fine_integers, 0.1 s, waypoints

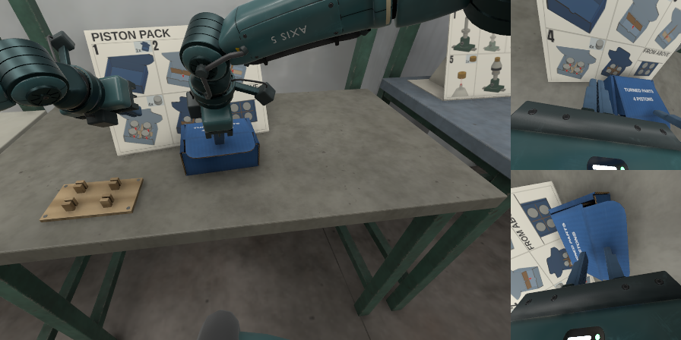R 550 13 935, 49 3 -87, -87 -7 -49, 30. L 601 186 967, 76 -20 -62, -11 -98 17, 1. Base. Head -7 40. Camera 113 -11 1193, 76 -10 -65, -13 -99 0
54974,1271,93509,-20047,18552,-4957,3038,60093,18600,96729,26526,-363,12564,112,0,0,0,-1265,7035

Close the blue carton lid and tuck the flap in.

55028,1317,93456,-19991,18530,-5041,3042,63484,15802,94920,26020,-696,9878,245,1,8,-1,-1095,6939
